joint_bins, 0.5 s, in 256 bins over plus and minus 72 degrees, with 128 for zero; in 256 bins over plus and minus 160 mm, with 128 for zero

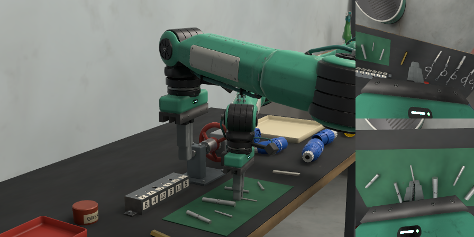R joints 67 38 -85 117 67 -91 103, 473 -122 15, 3 -2 -100, 41 91 0, 4. L joints 98 43 -90 97 -83 95 -156, 610 219 233, 0 -1 -100, 51 86 -1, 0. Torso joints 582. Camera 610 1302 559, 1 -97 -23, -100 -1 -2

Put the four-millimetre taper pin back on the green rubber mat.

128 128 128 128 128 128 128 42 128 128 128 128 128 128 128 0 128
